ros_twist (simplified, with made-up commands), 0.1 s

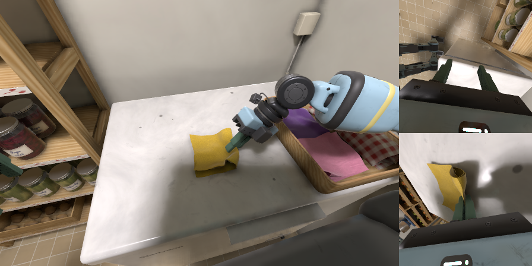R 457 -183 24, 1 57 -82, -2 -82 -57, 3. L 398 262 142, 0 0 -100, 100 -1 0, 60. Base. Camera 210 -21 398, 65 -18 -74, -26 -96 0

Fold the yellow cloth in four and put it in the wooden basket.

right_twist: {linear: {x: -0.013, y: -0.011, z: 0.076}, angular: {x: -0.05, y: -0.03, z: 0.04}}
right_gripper: {position: 0.000}
left_twist: {linear: {x: 0.000, y: 0.000, z: 0.000}, angular: {x: 0.00, y: 0.00, z: 0.00}}
left_gripper: {position: 0.060}
cmd_vel: {linear: {x: 0.000, y: 0.000}, angular: {z: 0.00}}
